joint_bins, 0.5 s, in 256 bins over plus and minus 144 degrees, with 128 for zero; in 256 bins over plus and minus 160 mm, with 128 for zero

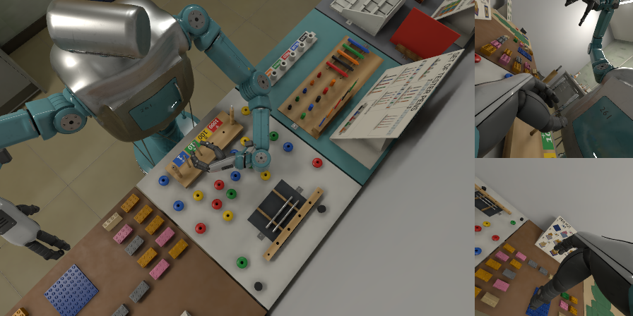R joints 30 114 25 105 113 -88 24, 394 -408 1218, 0 0 -100, 100 0 0, 96, tips 15 -12 123, 21 106 124, 4 106 125. L joints 65 18 -63 70 139 -91 0, 374 -1 929, -99 -14 -5, -14 99 4, 32, tips 15 -23 125, 21 -70 125, 4 -70 125. Torso joints 219. Base. Camera 709 -135 1882, -22 21 -95, 68 73 1

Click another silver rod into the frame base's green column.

128 128 128 128 128 128 128 255 128 128 128 128 128 128 128 128 128 128 128 128 128 128 128 128 58 128 123 128 128 132 128 128 132 127 128 128 128 128
